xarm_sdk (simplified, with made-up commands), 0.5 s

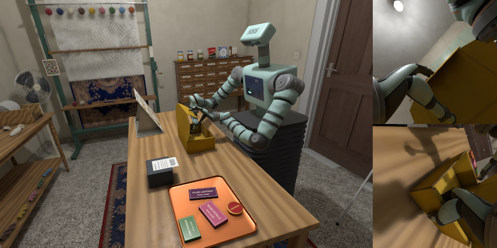R 472 -135 33, 25 -27 -93, 7 96 -26, 6, tips 12 33 103, 18 52 105, 3 52 104. L 497 -11 171, 94 1 -34, -34 0 -94, 81, tips 13 17 100, 18 -91 103, 4 -96 102. Base. Camera 788 999 576, -22 -90 -39, -96 26 -6
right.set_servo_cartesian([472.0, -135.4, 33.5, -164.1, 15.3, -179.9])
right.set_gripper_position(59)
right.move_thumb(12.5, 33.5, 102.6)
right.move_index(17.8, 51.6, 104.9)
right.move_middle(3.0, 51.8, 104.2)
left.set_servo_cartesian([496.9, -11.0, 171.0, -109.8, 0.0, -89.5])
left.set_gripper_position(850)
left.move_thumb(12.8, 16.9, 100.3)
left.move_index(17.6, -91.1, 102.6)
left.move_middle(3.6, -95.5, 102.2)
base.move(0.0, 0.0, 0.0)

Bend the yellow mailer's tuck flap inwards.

right.set_servo_cartesian([472.2, -135.2, 35.2, -164.2, 15.1, -179.8])
right.set_gripper_position(0)
right.move_thumb(13.5, 43.5, 98.6)
right.move_index(17.8, 47.6, 103.9)
right.move_middle(3.0, 48.7, 103.2)
left.set_servo_cartesian([470.5, -8.3, 176.5, -110.3, 0.2, -89.6])
left.move_thumb(12.7, 16.3, 100.5)
left.move_index(18.7, -88.9, 103.6)
left.move_middle(3.6, -95.6, 101.9)
base.move(0.1, -0.1, 0.0)
